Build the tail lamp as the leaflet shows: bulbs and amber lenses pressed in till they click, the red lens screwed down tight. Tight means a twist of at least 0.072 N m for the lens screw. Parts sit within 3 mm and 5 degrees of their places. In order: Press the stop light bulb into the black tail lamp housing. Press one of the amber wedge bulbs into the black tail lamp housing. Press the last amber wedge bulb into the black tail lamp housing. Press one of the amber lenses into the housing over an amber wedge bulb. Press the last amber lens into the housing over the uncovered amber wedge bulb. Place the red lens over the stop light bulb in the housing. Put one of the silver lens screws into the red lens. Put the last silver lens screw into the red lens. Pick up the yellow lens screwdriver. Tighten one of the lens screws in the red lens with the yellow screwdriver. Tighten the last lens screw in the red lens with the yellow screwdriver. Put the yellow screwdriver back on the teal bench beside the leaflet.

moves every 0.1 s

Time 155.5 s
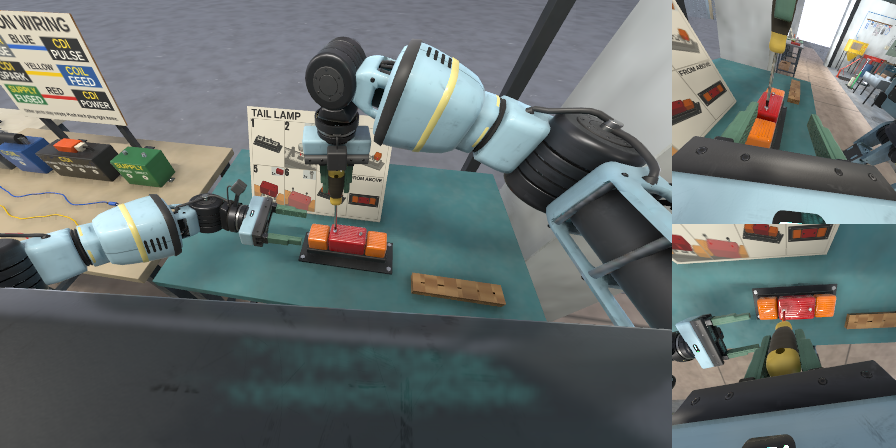C551 R499587342500600502599500514032e569544310 L480610336599515494494501400070e379575285 E504552

R501500500500445500500
R501499501501444500500
R501501501500444500500
R501500501500445500500e501497500
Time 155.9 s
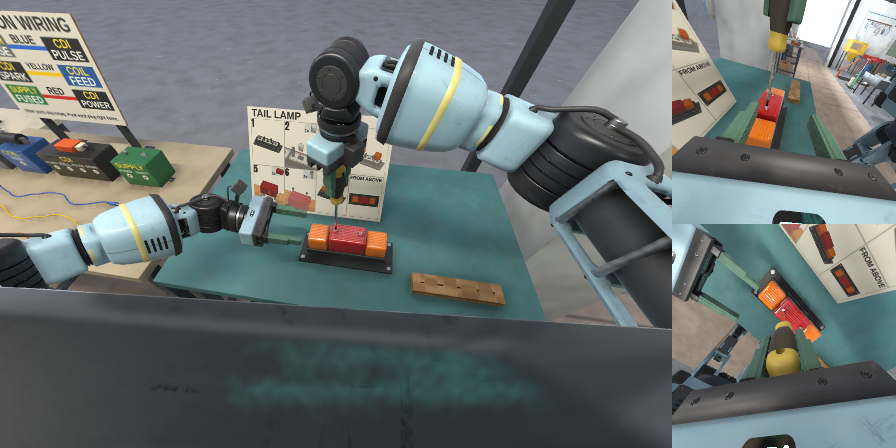C551 R500587342499600501564500577032e570544310 L480610336599515494494501400070e379575285 E504552

R500500501501445500500
R500499501501444500500
R500500501501444500500
R500500501501445500500e499497500
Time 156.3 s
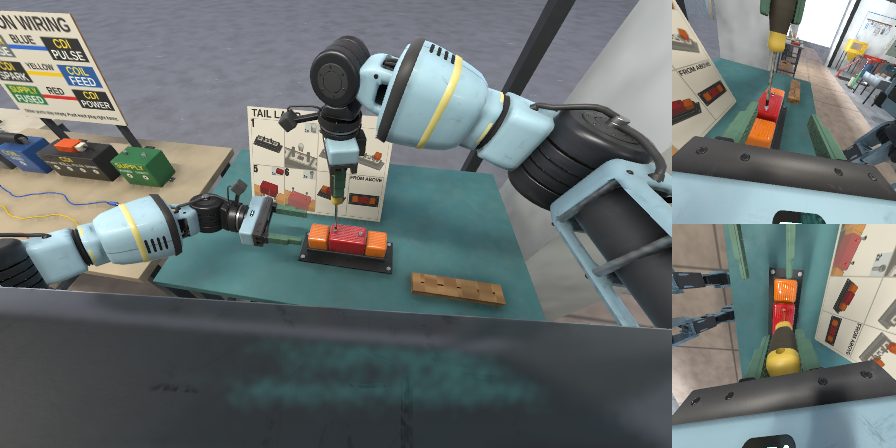C551 R500587343498600500474500597032e570543310 L480610336599515494494501400070e379575285 E504552

R500500501501445500500
R499499501501444500500
R499501500501444500500
R499500500501445500500
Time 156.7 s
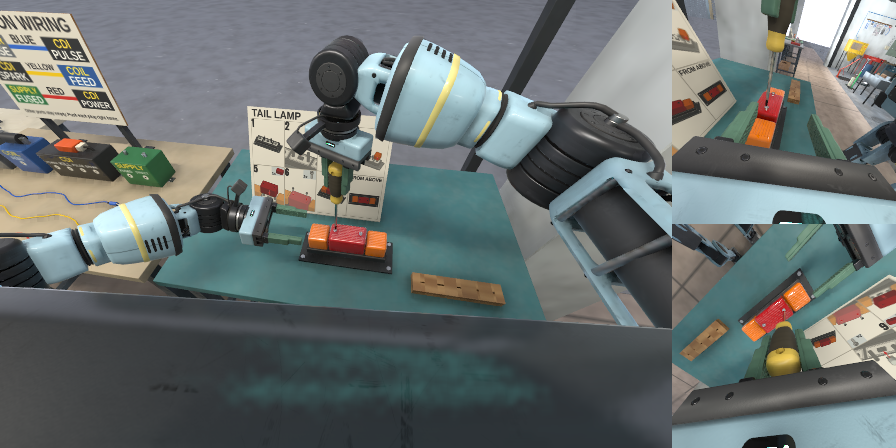C551 R499587343499600499416499554032e569543310 L480610337599515494494501400070e379575285 E504552

R499500500500444500500e498496501
R499500500500443500500
R499501500501448500500
R500503500501464500500
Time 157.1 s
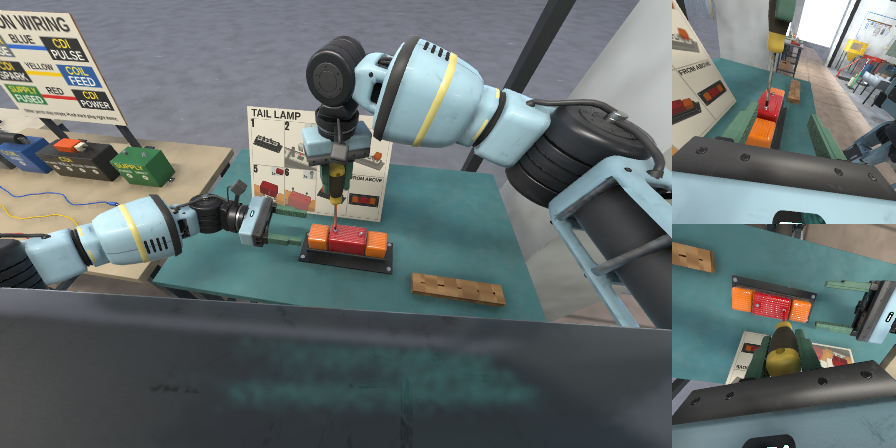C551 R499587343500600499407499464032e568542310 L480610336599515494494501400070e379575285 E504552

R500505500500489500500
R501504501500524500500
R501502501500549500500e502500500
R501502501500557500500
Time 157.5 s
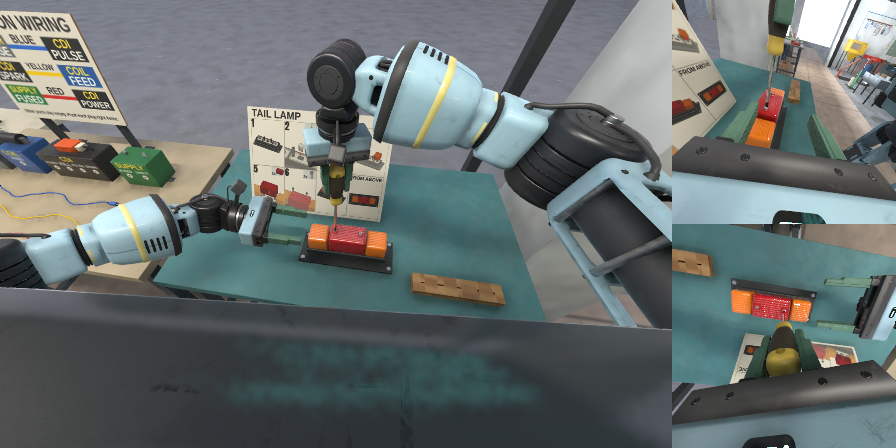C551 R499588343499600498401499487032e569543310 L480610336599515494494501400070e379575285 E504552

R501502500500557499500
R501502500500556499500
R502502500500556500500e503500500
R502502500500557500500
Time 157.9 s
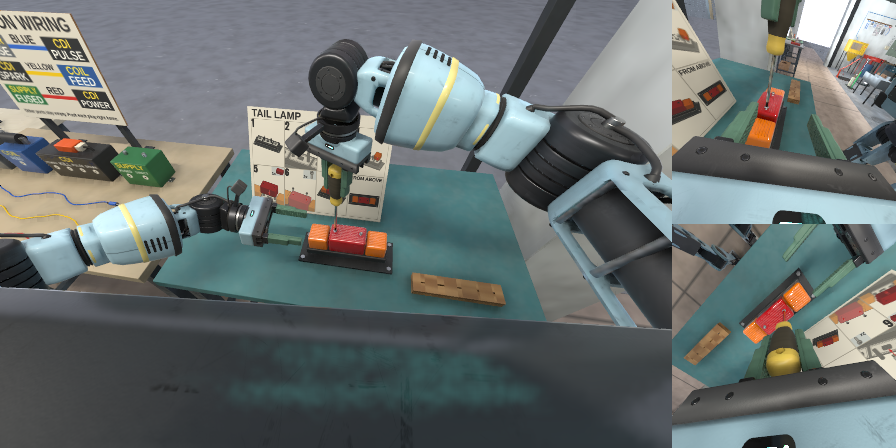C551 R499588343499600499425500566032e570543310 L480610336599515494494501400070e379575285 E504552

R501502500500557500500
R501502500499557499500
R501502500499557499500e501500500
R501502499500556499500
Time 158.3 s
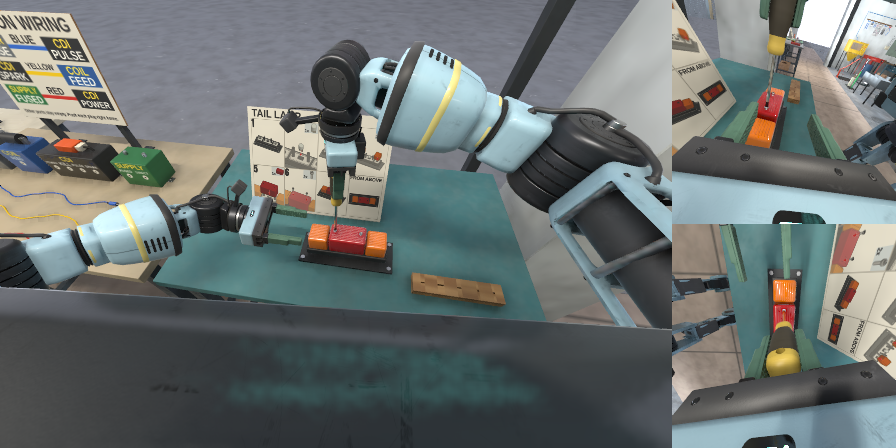C551 R500588342498600500489500599032e570544310 L480610336599515494494501400070e379575285 E504552

R501502499500556499500
R500502500499557500500
R500502500499557500500e498500500
R500502499499557499500
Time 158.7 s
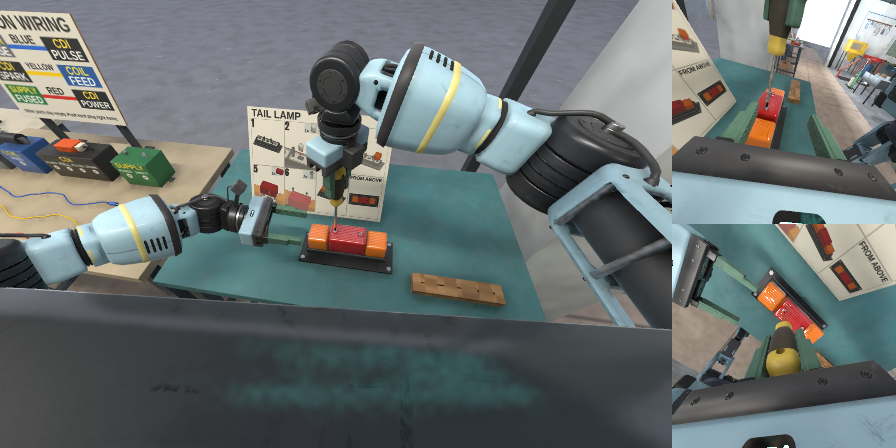C551 R499588342498600501575501566032e570545310 L480610336599516494494501400070e379575285 E504552

R499502499499556499500
R499502500499557500500
R499502500499558500500e498502500
R499502500499559500500
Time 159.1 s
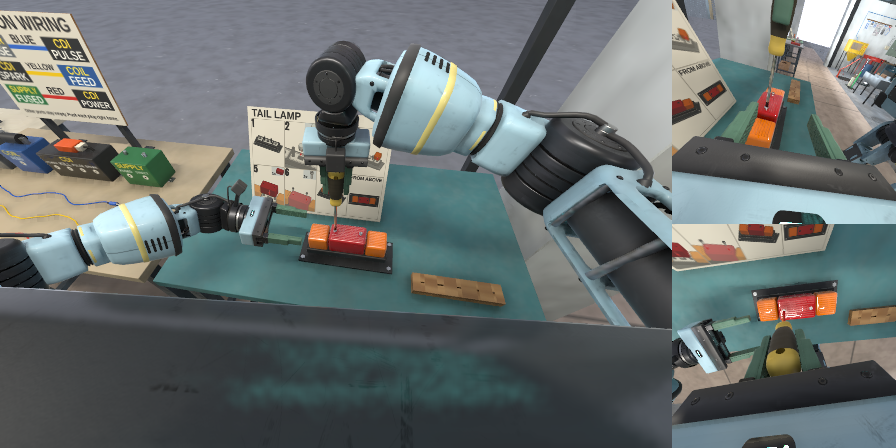C551 R499588342500600501599500486032e569545310 L480610336599515494494501400070e379575285 E504552

R499502500499559500500
R499502501499559500500
R499502501499559500500e498502500
R500502500500544500500
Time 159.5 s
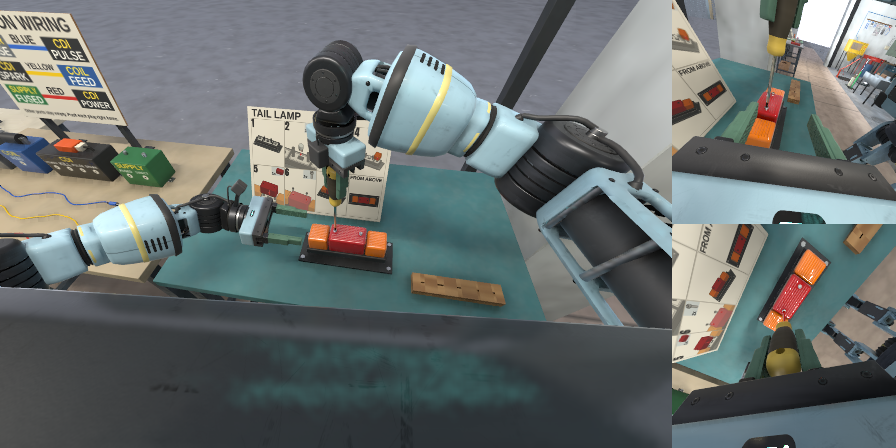C551 R499588342501600500552500414032e567546310 L480610336599515494494501400070e379575285 E504552

R500502500500520500500
hold
hold
hold
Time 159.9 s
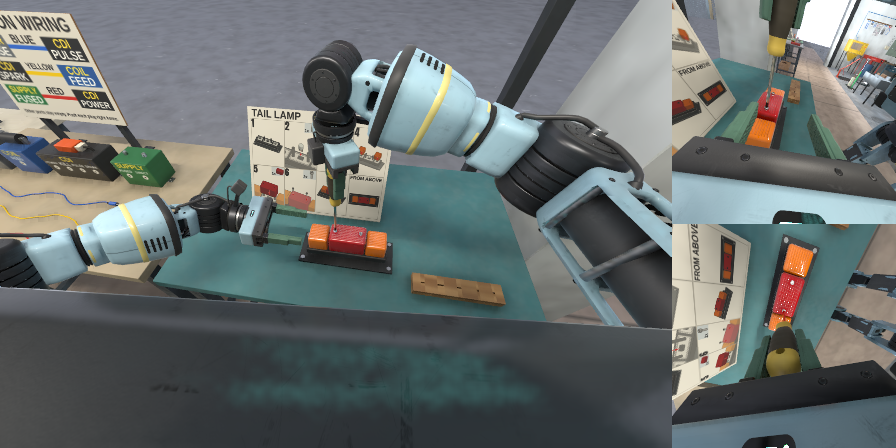C551 R499588342501600500536500407032e567547310 L480610336599515494494501400070e379575285 E504552

R500499500500483500500
R500497499500464500500e502493500
R501496499500452500500e505484500
R501497499500445500500e504487500
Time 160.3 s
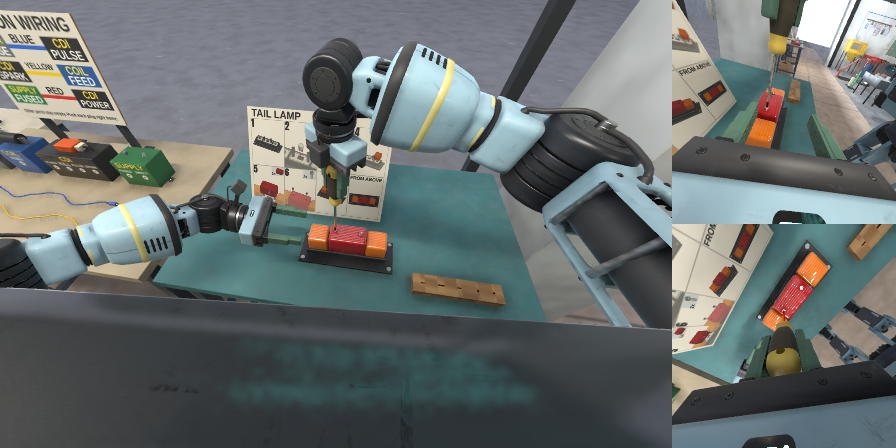C551 R499587342501600500574500432032e568543310 L480610336599515494494501400070e379574285 E504552

R501500500500442500500
R501500500501442500500
R501500500501443500500e503498499
R501500500500444500500
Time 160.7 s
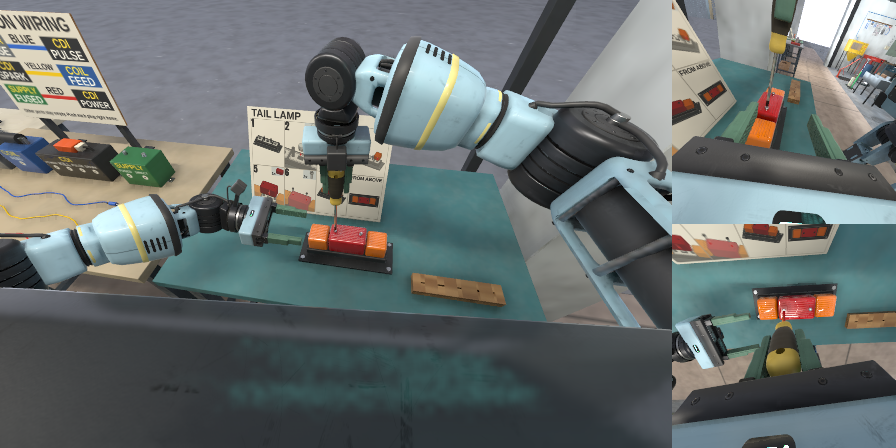C551 R499587342500600501599500513032e569542310 L480610336599516494494501400070e379574285 E504552

R501500501500444500500
R501501501500444500500
R501500501501444500500e502497500
R501499501501445500500
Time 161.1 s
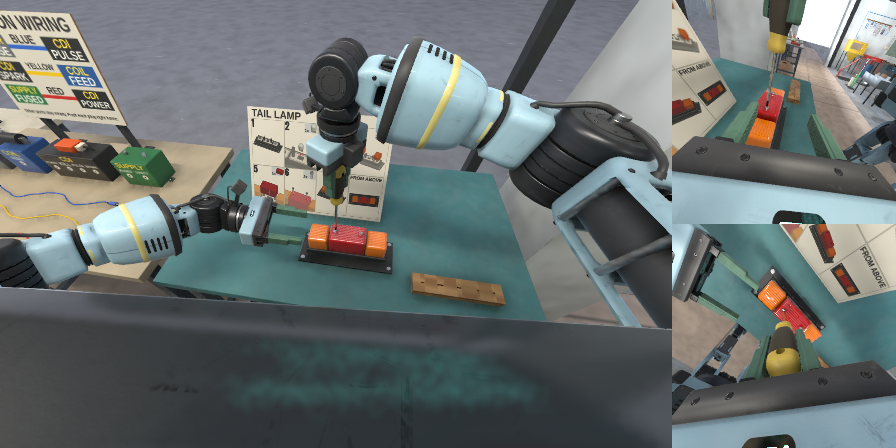C551 R500587342499600501555500583032e570542310 L480610336599515494494501400070e379575285 E504552

R501499500501445500500
R500500500501444500500
R500500501501444500500
R499500501500445500500e498497500
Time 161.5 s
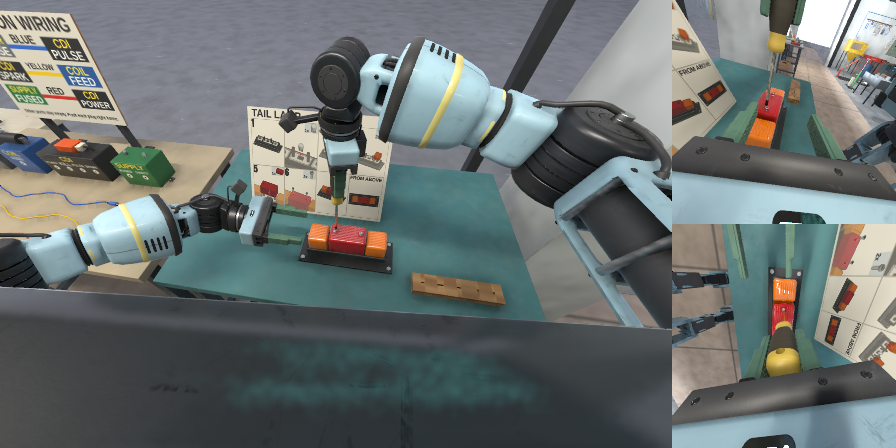C551 R500587343498600500474499597032e570542310 L480610336599515494494501400070e379575285 E504552

R499500501500445499500
R499500501501444500500
R499500501501444500500
R500500501501444500500e499498500
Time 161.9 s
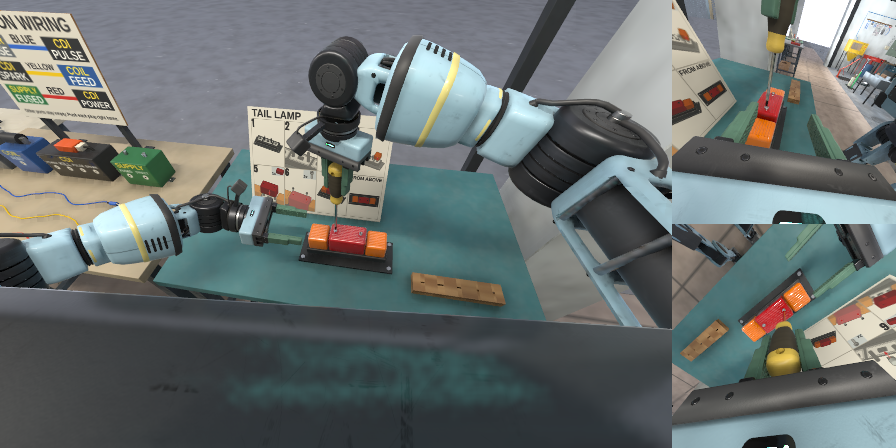C551 R499587343499600499411500545032e569542310 L480610337599515494494501400070e379575285 E504552

R499500500501444500500
R499500500501443500500
R499501499500449500500
R499503499500465500500
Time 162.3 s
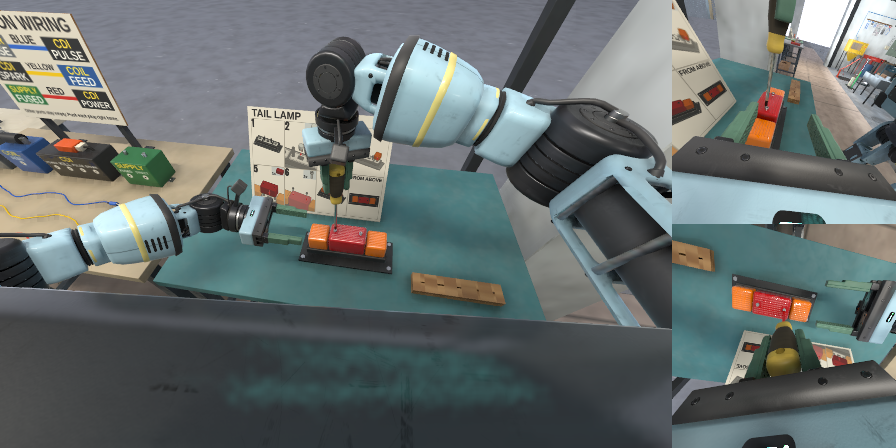C551 R499587343500600499407500464032e568542310 L480610337599515494494501400070e379575285 E504552

R500505500500489500500e501499500
R501504501500523500500e502499500
R501502501500548500500e502501500
R501502501500557500500
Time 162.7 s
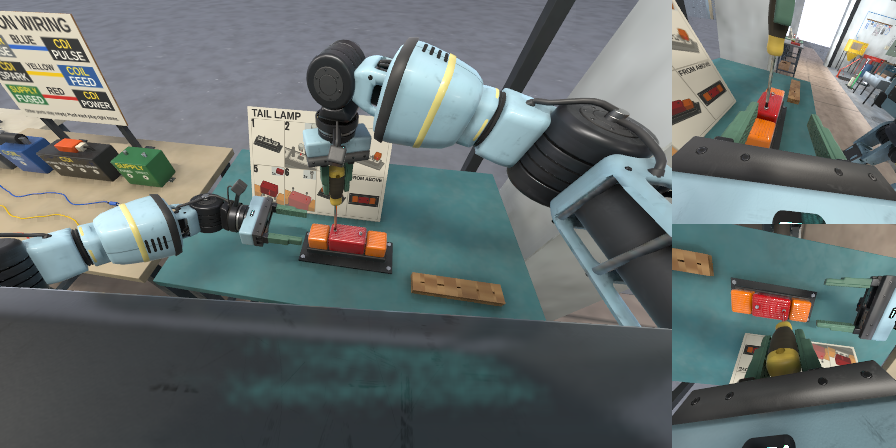C551 R499588343500600499401499487032e569542311 L480610337599515494494501400070e379575285 E504552

R501502501500557500500
R501502501500557500500e503501500
R502502500500557500500
R501502500500557500500
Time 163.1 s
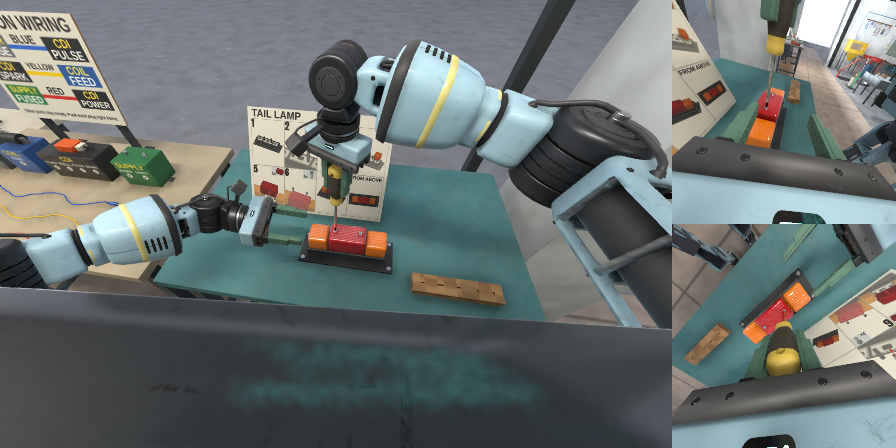C551 R499588343499600499418500558032e570542310 L480610336599515494494501400070e379575285 E504552

R501502500500557500500
R501502500500557500500e501499500
R501502500500557500500
R501502500500557499500
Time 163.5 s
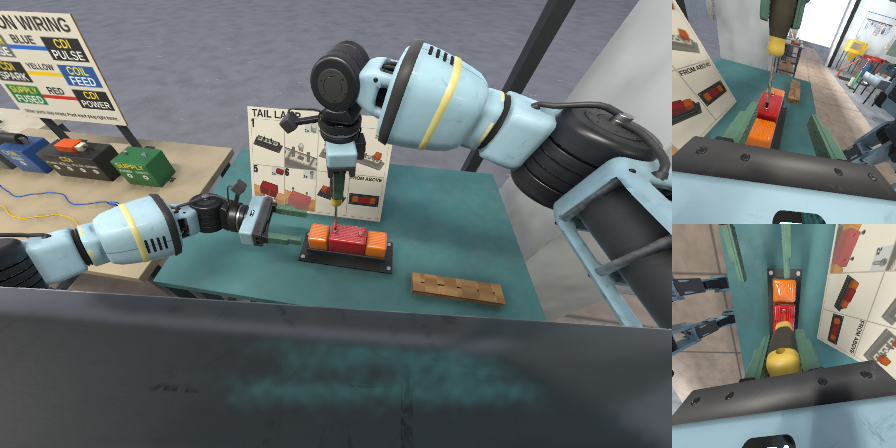C551 R500588343498600500490500599032e570543310 L480610337599515494494501400070e379575285 E504552

R500502500499556499500
R500502500499556499500e499500500
R500502499500556500500
R500502499500556500500
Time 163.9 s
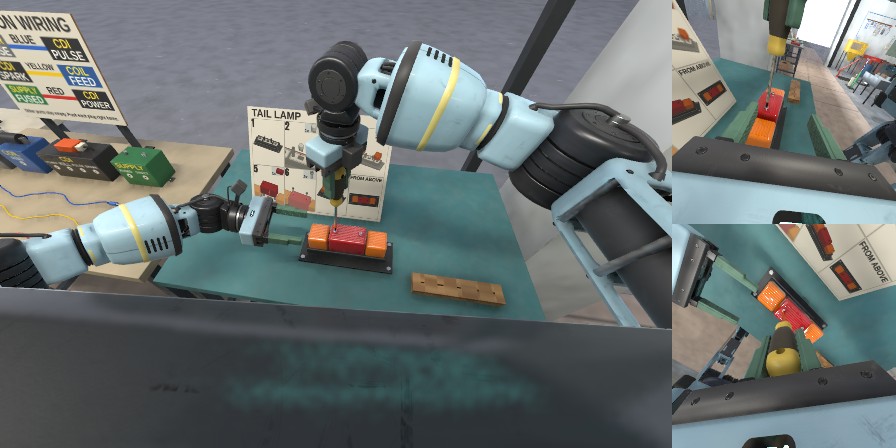C551 R499588342499600501575500566032e570543310 L480610336599515494494501400070e379575285 E504552

R500502500499557500500
R499502500499558500500e497500500
R499502500499558499500
R499502500499559500500
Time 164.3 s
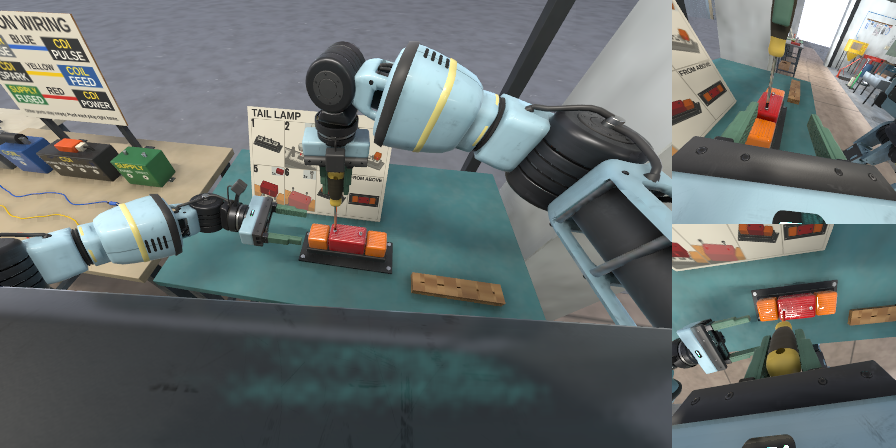C551 R499588342500600501599500486032e569544310 L480610337599515494494501400070e379575285 E504552

R500502500500559500500e499502501
R499502500499559500500
R499502501499559500500
R499502501499543500500
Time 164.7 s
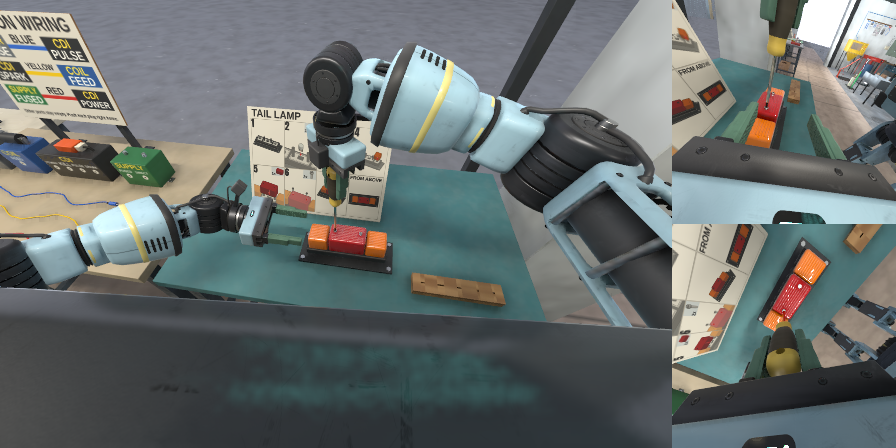C551 R499588342501600500561500420032e568544310 L480610336599515494494500400070e379575285 E504552

R500502500500519500500
R500502500500505500500
hold
R500502500
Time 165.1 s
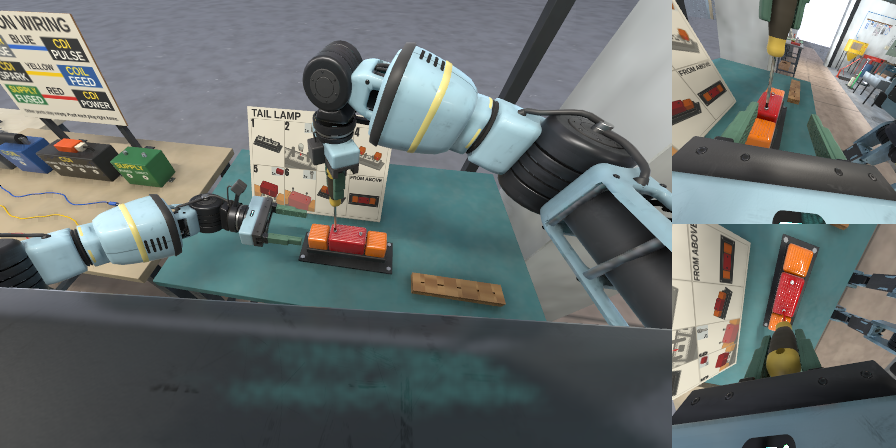C551 R499588342501600500536499407032e567545310 L480610336599515494494501400070e379575285 E504552

R500501499500489500500e502496500
R500498499501472500500
R501496499500457500500
R501497500500448500500
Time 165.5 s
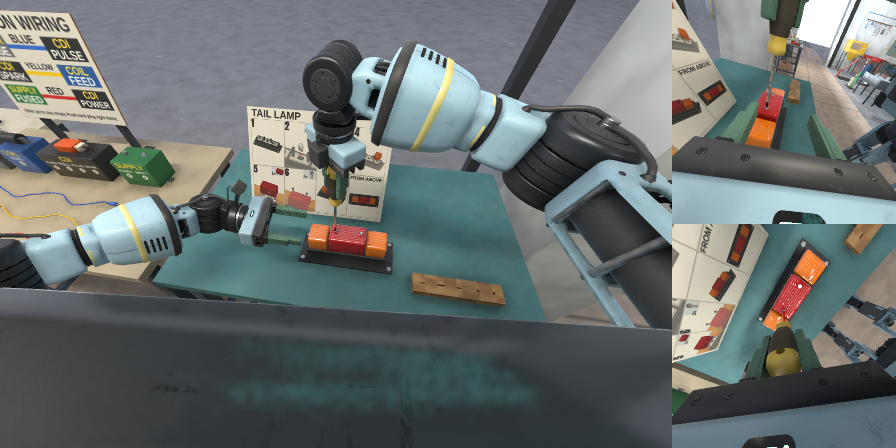C551 R499588342501600501561500421032e568543310 L480610336599515494494500400070e379575285 E504552

R501499500500444500500
R501500500501442500500e503497499
R501499500501441500500
R501499500500441500500
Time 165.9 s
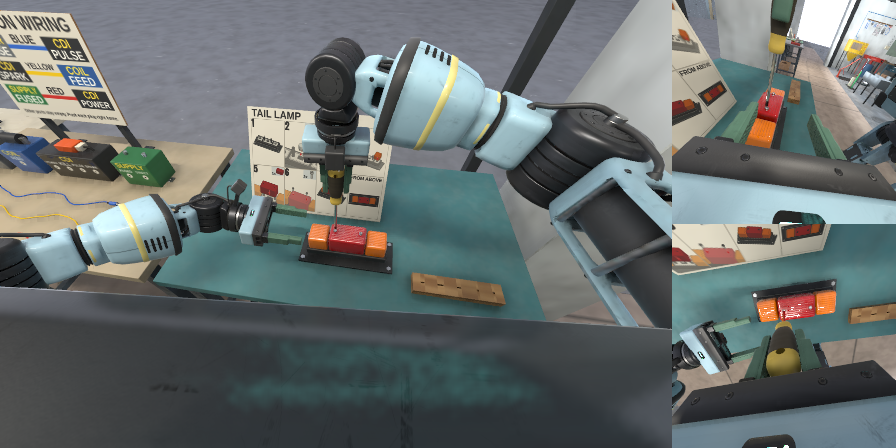C551 R499587342500600502600500506032e569543310 L480610337599515494494501400070e379575285 E504552

R501501500500443500500
R501500500501444500500e503497500
R501500500501444500500
R501500501501444499500
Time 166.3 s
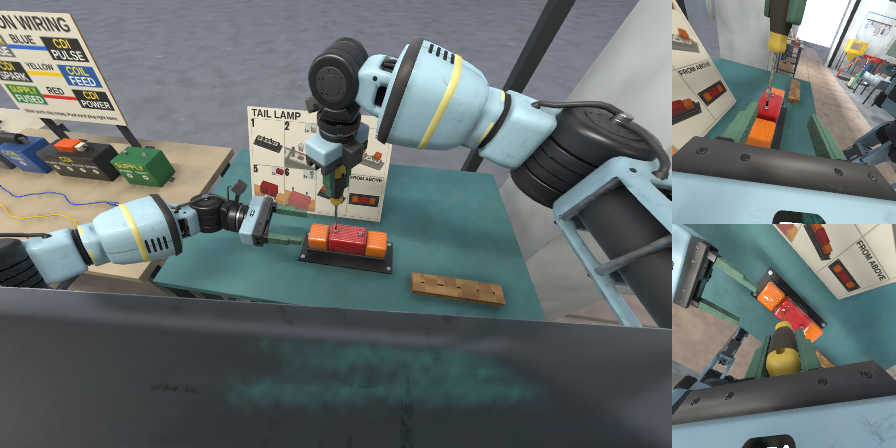C551 R500587342499600501569500573032e570542310 L480610336599515494494501400070e379575285 E504552

R500501501501444499500
R500500501500444500500
R500500501500445500500e501497500
R500500501501445500500
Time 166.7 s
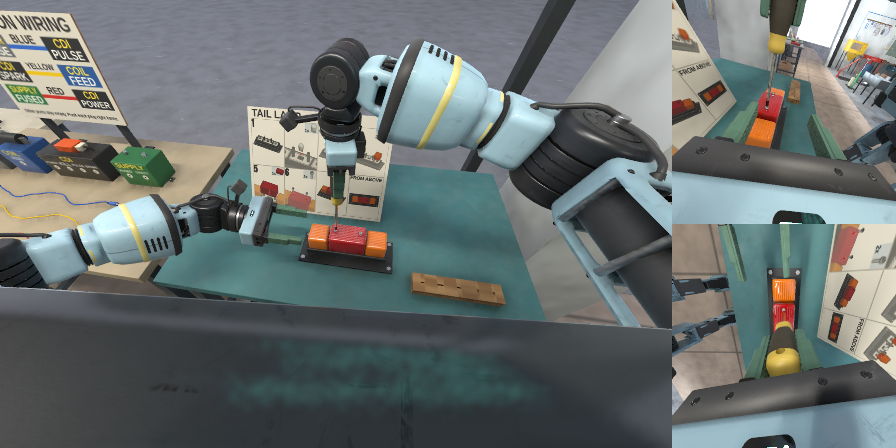C551 R500587342499600500480500598032e570542310 L480610336599515494494501400070e379575285 E504552

R500499501501444500500
R499499501500444500500
R499500501500445500500e498498500
R499501500501445500500
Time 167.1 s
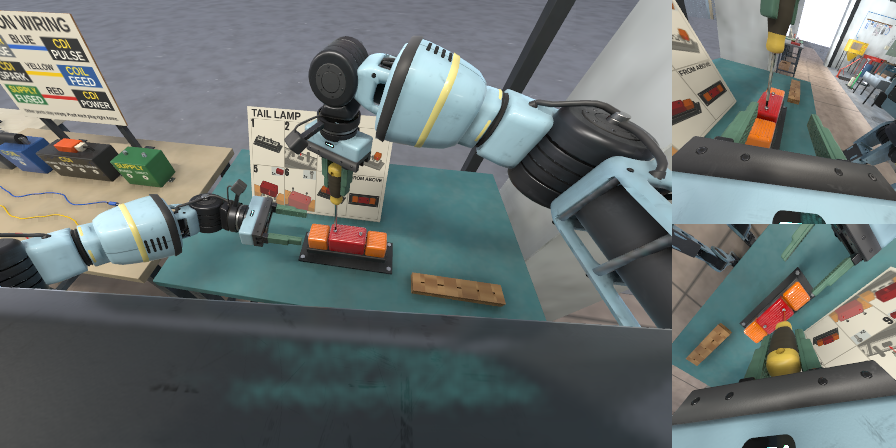C551 R499587343499600499414500550032e569542310 L480610336599515494494501400070e379575285 E504552

R499500500501444500500
R499499500501443500500
R499500500501445500500e499497500
R500503500500459500500
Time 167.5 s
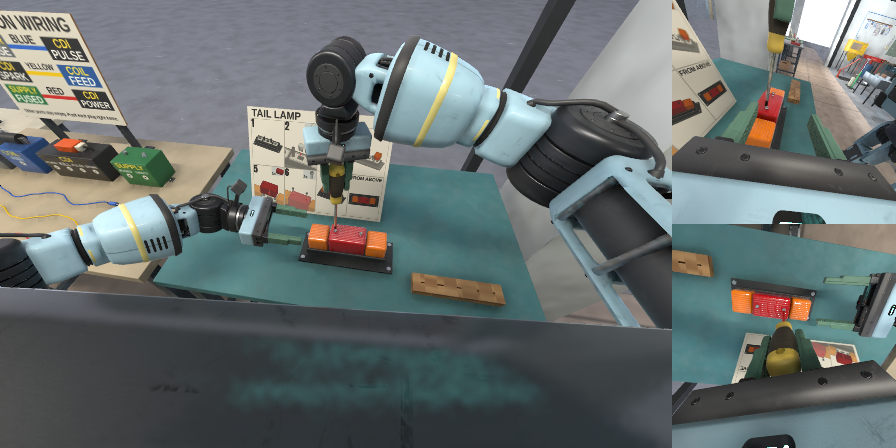C551 R499587343500600499402499478032e569542310 L480610336599515494494501400070e379575285 E504552

R500505500500479500500
R500504500500513500500
R501502500500543500500
R501502501500556500500e503501500
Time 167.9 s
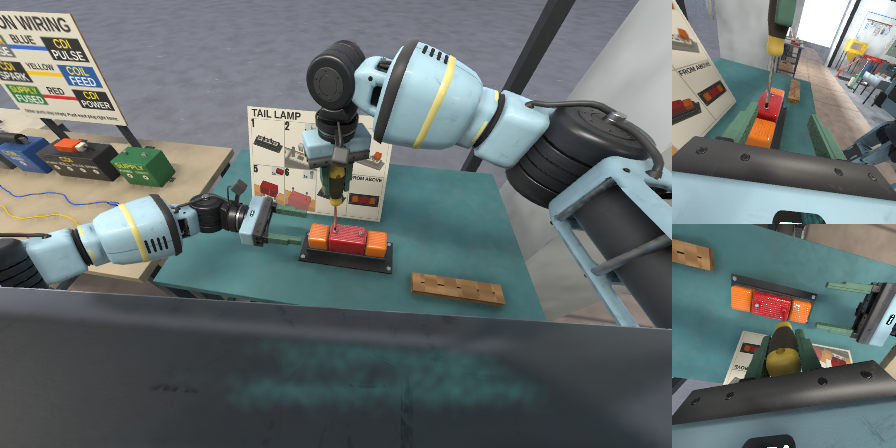C551 R499588343499600499402499481032e569543310 L480610336599515494494501400070e379575285 E504552

R501502501499557500500
R501502500499557500500
R501502500500557500500
R501502500500557500500e503500500
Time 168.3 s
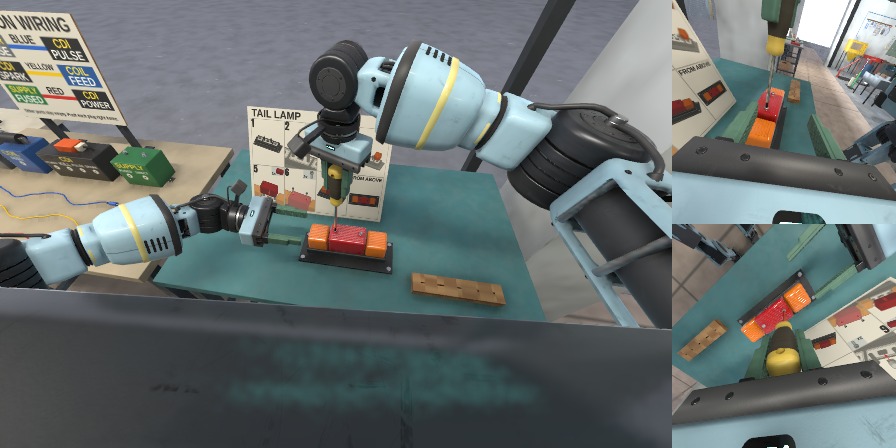C551 R499588343499600499421499561032e569543310 L480610336599515494494501400070e379575285 E504552

R501502500500557500500
R501502500500557500500
R501502500500557500500e501501499
R501502500500557500500
